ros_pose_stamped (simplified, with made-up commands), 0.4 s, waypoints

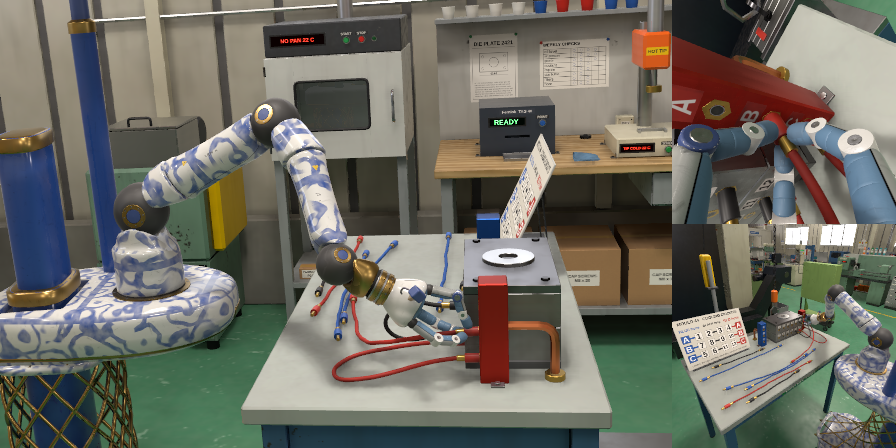R 675 -266 931, 85 -6 -52, -52 3 -86, 9, tips 0 -14 141, 8 7 142, -11 7 143. Base. Camera 542 -1727 1525, -5 97 -26, 100 4 -6
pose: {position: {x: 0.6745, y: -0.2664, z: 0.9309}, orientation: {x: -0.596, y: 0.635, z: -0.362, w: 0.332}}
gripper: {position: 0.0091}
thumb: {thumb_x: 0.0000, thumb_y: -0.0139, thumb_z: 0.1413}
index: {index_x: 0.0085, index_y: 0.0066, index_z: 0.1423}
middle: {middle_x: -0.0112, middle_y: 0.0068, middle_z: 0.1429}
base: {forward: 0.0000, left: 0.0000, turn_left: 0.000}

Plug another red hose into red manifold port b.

pose: {position: {x: 0.6786, y: -0.2663, z: 0.9307}, orientation: {x: -0.596, y: 0.634, z: -0.363, w: 0.333}}
gripper: {position: 0.0177}
thumb: {thumb_x: 0.0000, thumb_y: -0.0249, thumb_z: 0.1461}
index: {index_x: 0.0160, index_y: 0.0094, index_z: 0.1464}
middle: {middle_x: -0.0173, middle_y: 0.0096, middle_z: 0.1463}
base: {forward: 0.0003, left: -0.0001, turn_left: 0.000}
